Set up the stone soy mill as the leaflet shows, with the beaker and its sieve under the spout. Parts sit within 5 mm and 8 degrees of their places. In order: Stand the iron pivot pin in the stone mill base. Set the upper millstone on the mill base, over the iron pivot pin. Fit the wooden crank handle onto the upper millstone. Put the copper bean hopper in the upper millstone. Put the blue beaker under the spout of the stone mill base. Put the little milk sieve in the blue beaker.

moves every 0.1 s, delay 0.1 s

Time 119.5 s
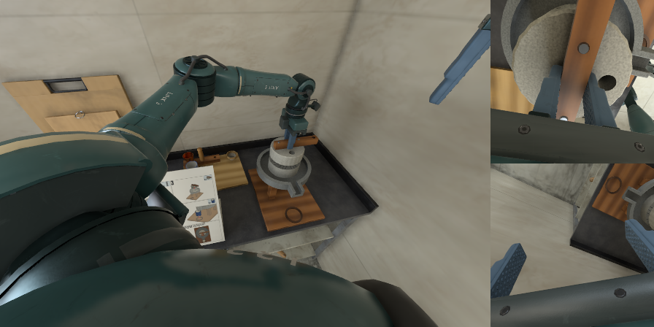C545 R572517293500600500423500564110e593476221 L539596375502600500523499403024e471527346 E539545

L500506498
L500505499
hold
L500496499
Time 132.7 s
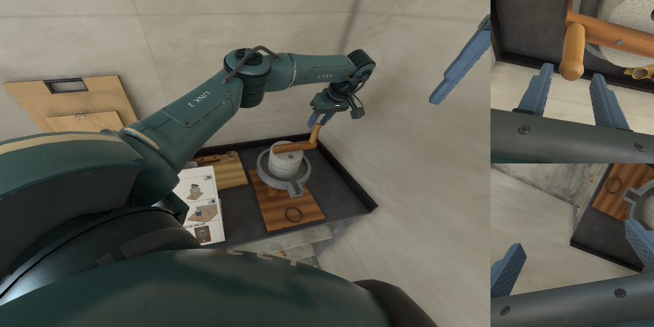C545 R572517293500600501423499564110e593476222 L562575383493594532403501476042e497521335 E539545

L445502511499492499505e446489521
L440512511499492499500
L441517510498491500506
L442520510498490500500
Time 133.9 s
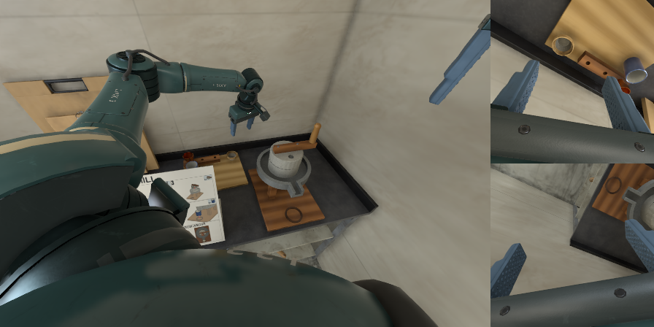C545 R572517293500600501423499564110e593476222 L490594396484596521422501438071e437525344 E539545

L445527510499490499500
L446527510499490499500e478506491
L446528510499490499500e481507492
L446528510499490499500
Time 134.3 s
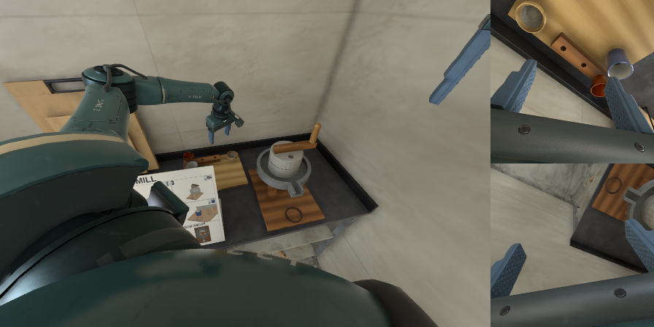C545 R572517293500600501423499564110e593476222 L466606400483597517432501426076e425530340 E539545

L445529509499490499500
L447529510499491499500
L448529509499492499500
L454526508500493499500
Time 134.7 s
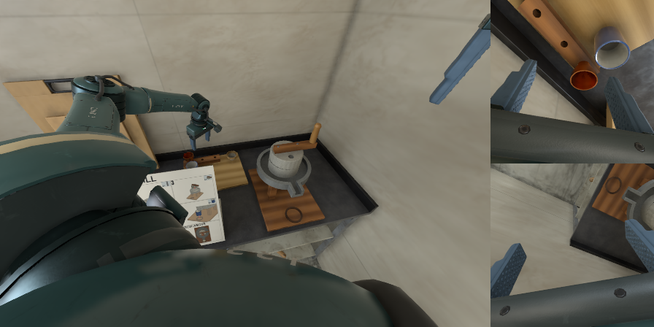C545 R572517293500600501423499564110e593476222 L442619404482598513444500417076e419535337 E539545

L462523507500494499500
L474517506500496500500
L484511504500498500500
L492505501
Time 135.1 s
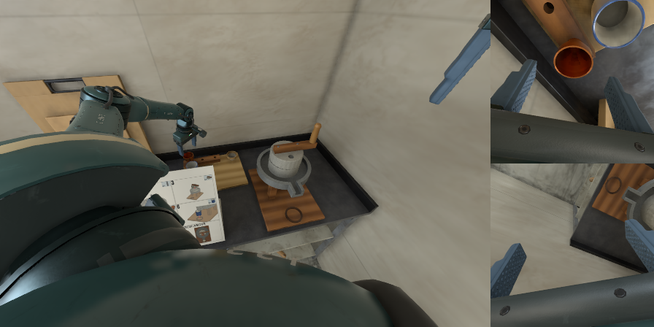C545 R572517293500600501423499564110e593476222 L425628407482598511452500412076e420539337 E539545

L496503500500499500500
hold
hold
hold
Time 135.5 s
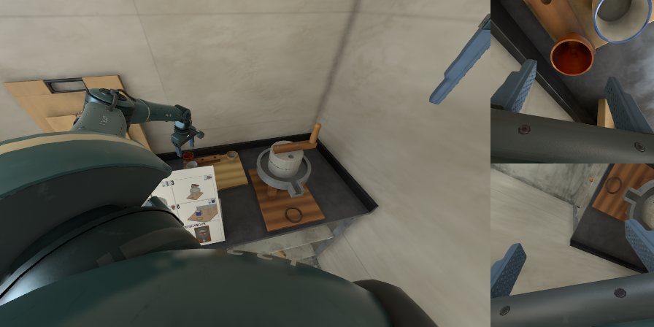C545 R572517293500600501423499564110e593476222 L422630407482598510453501412076e420540337 E539545

L501507501500501500495
L501515501500501500492
L501520501
L501522501
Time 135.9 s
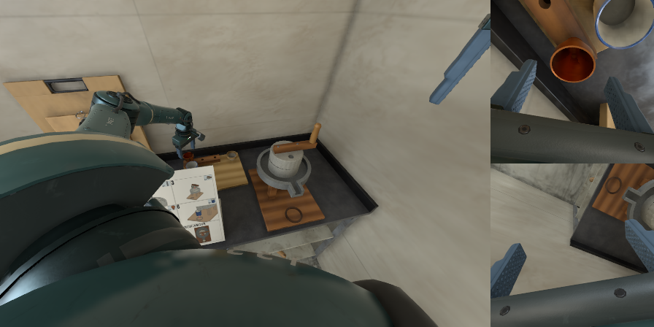C545 R572517293500600501423499564110e593476222 L423634408482598510452501412076e422542338 E539545

L501520500
L500516500
L500509500
hold
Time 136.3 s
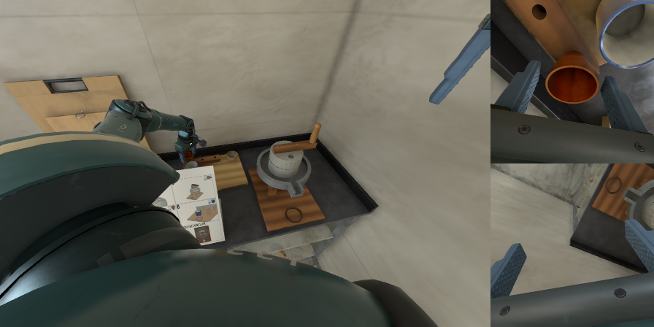C545 R572517293500600501423499564110e593476222 L423642408482598510452500412068e426547339 E539545

hold
L500499500500500500480
hold
hold
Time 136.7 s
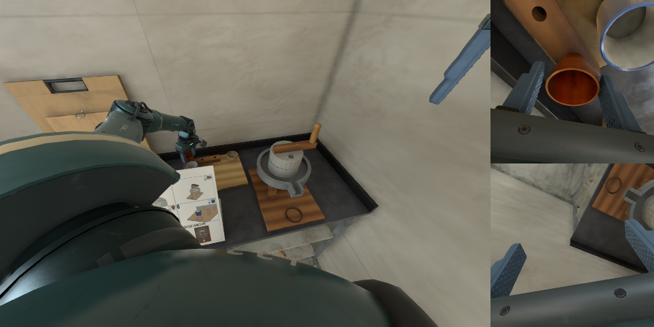C545 R572517293500600501423499564110e593476222 L423642408482598511452501412054e427548340 E539545

hold
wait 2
L499492500
L500483500
L504474499500501500500
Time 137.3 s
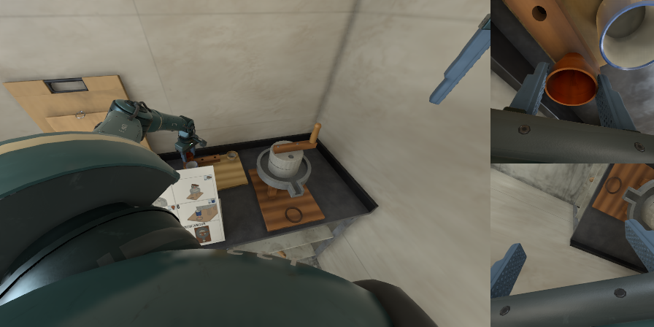C545 R572517293500600501423500564110e593476222 L423641408482598510452501412051e426547339 E539545

L509467496500502500500e483476494
L523462491500505500500
L537461486500507500500
L545463484500509500500
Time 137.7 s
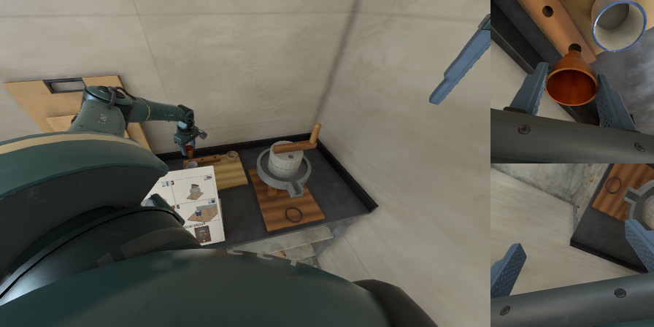C545 R572517293500600501423500564110e593476222 L428627406483598511449501414051e419538337 E539545

L549465483500510500500
L551466482500510500500
L552467481500511500500
L552469481499511500500
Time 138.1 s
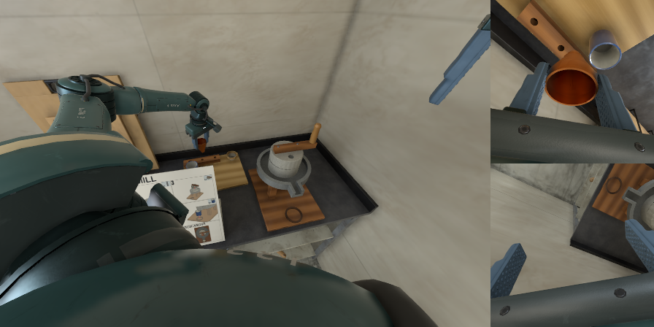C545 R572517293500600501423500564110e593476222 L449612399485598514437501423051e415533335 E539545

L553470481499511500500
L553471481499511500500e519488510
L554472480500512500500e523485511
L554474480500512500500
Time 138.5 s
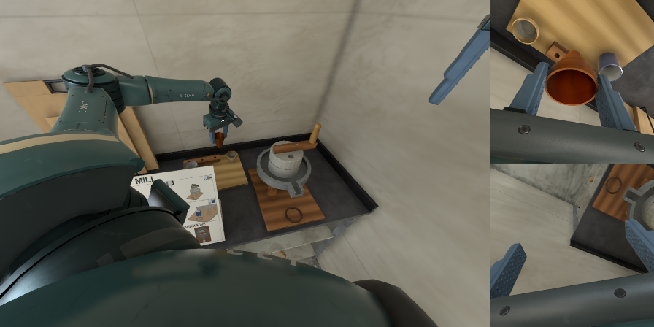C545 R572517293500600501423500564110e593476222 L473598390487598516424501435051e421529338 E539545

L555474480500512500500
L555475480499512500500
L556477479500512500500
L556480479500511500500e541487508
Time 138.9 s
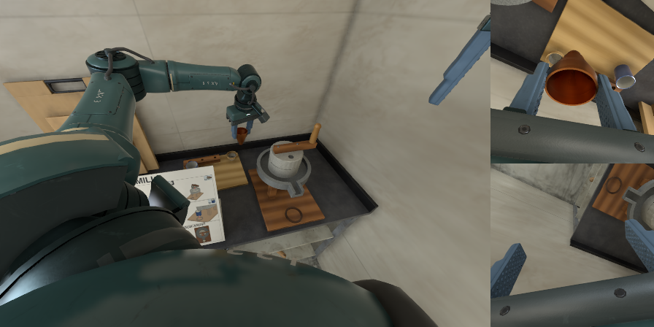C545 R572517293500600501423500564110e593476222 L497587382490598518414501450051e434523343 E539545

L557482479500511499500e543485505
L558486479500510499500
L557491479500510500500
L552502481499509500500
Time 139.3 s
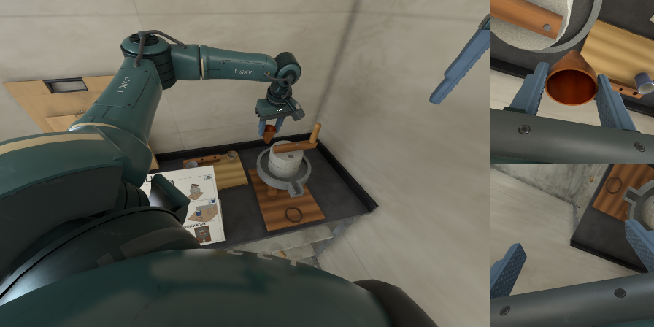C545 R572517293500600501423500564110e593476222 L522579372493598520407501464051e453517346 E539545

L542513485500507500500
L527518490500505499500
L513518495500503499500
L503512499
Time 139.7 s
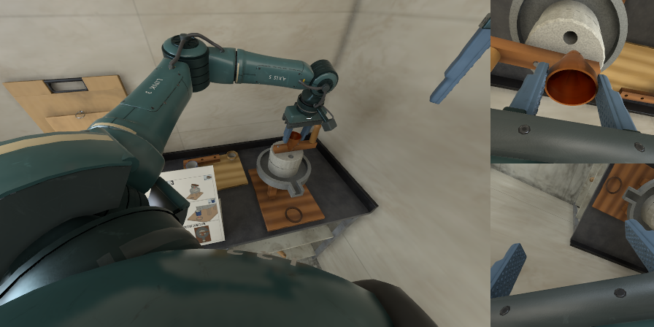C545 R572517293500600501423500564110e593476222 L541582366495598520403500475051e470519345 E539545

L500507500
hold
hold
hold
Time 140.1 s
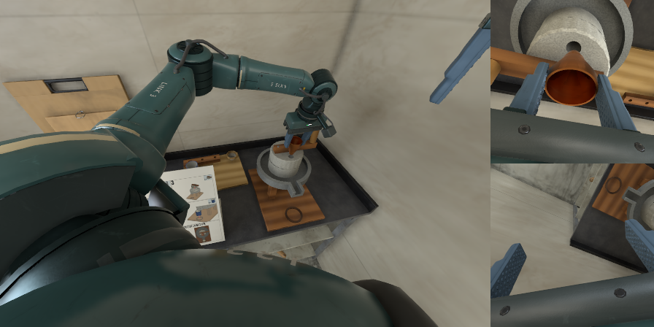C545 R572517293500600501423499564110e593476222 L542586365496598520403501476051e471521345 E539545

L501504500
L502509499500501499500
L501512499
L500512499
L500512499
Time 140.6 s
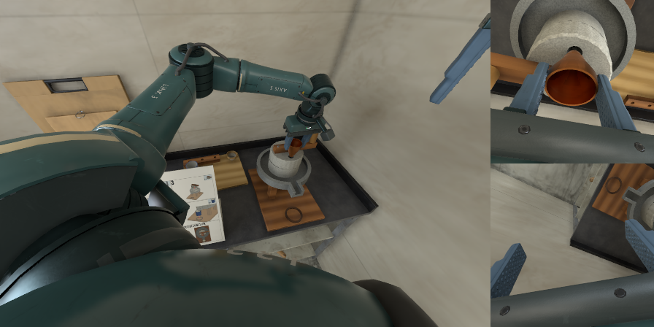C545 R572517293500600501423499564110e593476222 L542589365497598520403502477051e471522346 E539545

L500511500
L500507500
hold
hold
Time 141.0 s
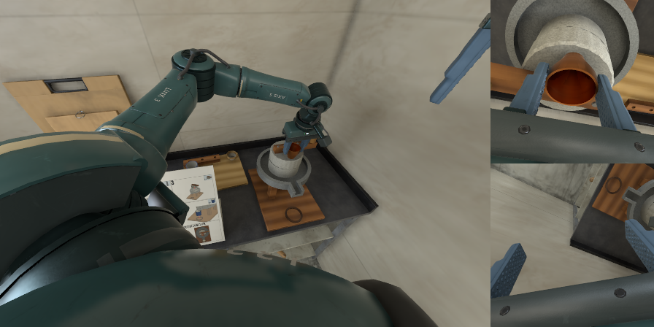C545 R572517293500600501423499564110e593476222 L542594365497598520403502477051e471524346 E539545

L500501500500500500517
hold
hold
hold
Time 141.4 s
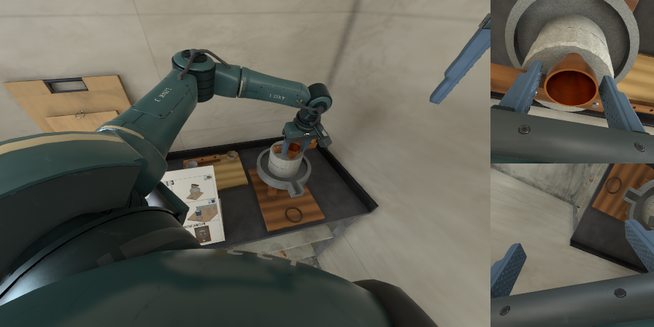C545 R572517293500600501423499564110e593476222 L542594365497598520403502477067e471524346 E539545

hold
hold
L500492500
L498483501500499500500
L489476503501496500500
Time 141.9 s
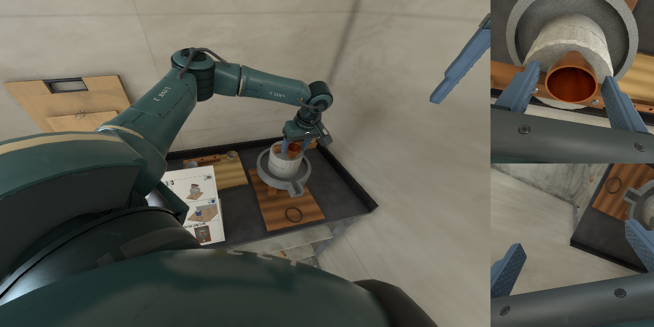C545 R572517293500600501423500564110e593476222 L542591365497598520403502477068e471524346 E539545

L477474506502493501500
L460486511503490501500e467487501
L446502515504487502505e456495501
L440515516505485502500
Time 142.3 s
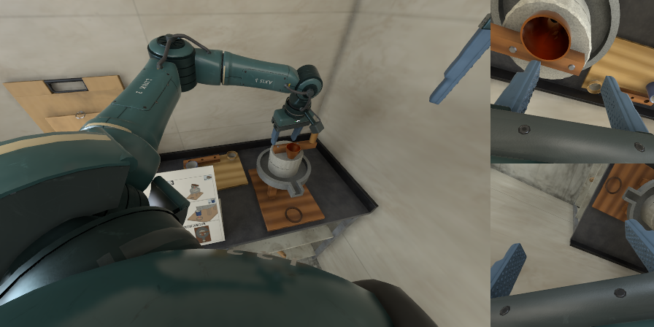C545 R572517293500600501423499564110e593476222 L529584368493597523406502465068e462519346 E539545

L440521516505483503505
L443524515505483503500
L444526515505483504504
L444528514505482504500
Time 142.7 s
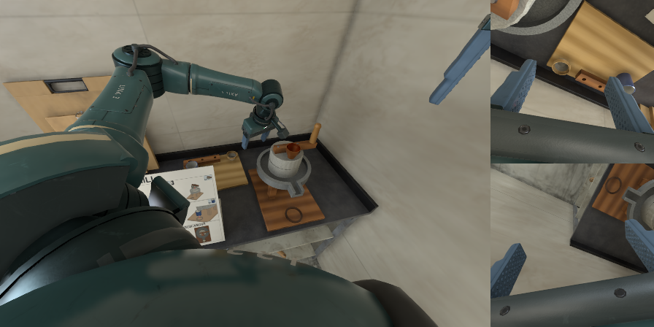C545 R572517293500600501423499564110e593476222 L503594375483595527418502443080e443522345 E539545

L444528514505482504504
L445529513505482505500e479509494
L444531513504482505500
L447530513504483505500
